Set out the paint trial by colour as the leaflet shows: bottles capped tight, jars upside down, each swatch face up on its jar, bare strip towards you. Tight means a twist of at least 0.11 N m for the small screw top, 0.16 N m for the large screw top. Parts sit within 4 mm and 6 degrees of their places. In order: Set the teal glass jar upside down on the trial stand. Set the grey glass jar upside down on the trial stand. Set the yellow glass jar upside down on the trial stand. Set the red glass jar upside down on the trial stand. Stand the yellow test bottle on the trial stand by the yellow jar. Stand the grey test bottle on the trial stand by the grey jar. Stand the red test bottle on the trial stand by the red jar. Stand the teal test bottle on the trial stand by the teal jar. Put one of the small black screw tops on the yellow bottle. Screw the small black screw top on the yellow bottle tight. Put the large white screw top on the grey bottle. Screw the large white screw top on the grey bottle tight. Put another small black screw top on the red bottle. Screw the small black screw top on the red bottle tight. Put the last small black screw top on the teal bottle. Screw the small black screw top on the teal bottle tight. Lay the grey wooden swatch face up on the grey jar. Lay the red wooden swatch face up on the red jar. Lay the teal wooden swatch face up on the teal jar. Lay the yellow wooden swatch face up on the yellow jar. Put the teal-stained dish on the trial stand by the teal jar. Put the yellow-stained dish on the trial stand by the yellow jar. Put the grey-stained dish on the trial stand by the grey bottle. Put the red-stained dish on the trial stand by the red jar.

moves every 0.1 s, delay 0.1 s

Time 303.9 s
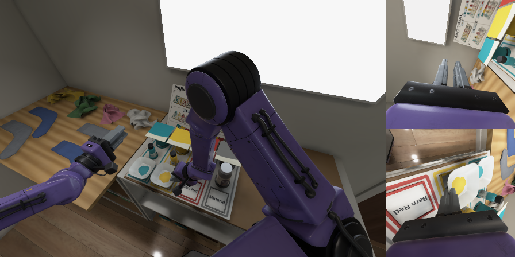C544 R477656332444580522425440529002e511529306 L437594347536500593501600500018e376562230

R501512500
R500513500e498512510
R500510500e500509509
R500506500e501505507
Re501502503
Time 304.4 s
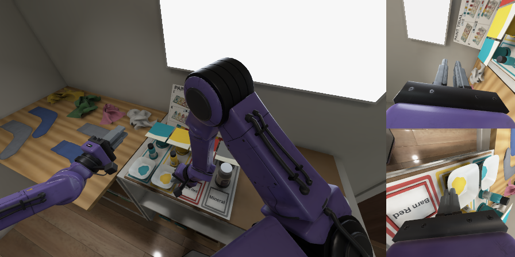C544 R477660332445580521425441529002e510533309 L437594347536500593501600500018e376562230

hold
hold
hold
R500501500500500500514
hold
hold
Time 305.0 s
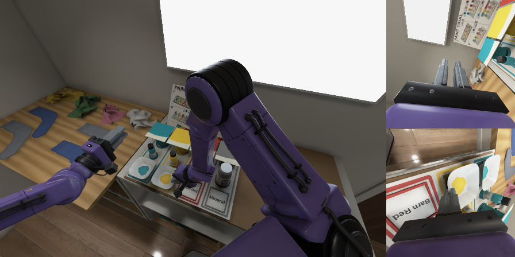C544 R477660332444580521425440529016e510533309 L437594347536500593501600500018e376562230

hold
R501498499
R506492497
R511484496
R513475495
R512467496
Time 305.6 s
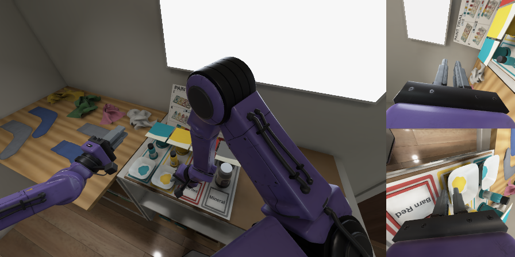C544 R480657331444580521425441529016e513529308 L437594347536500593501600500018e376562230

R505459504
R497453513
R489449522e549466487
R485448527e559472496
R484450529
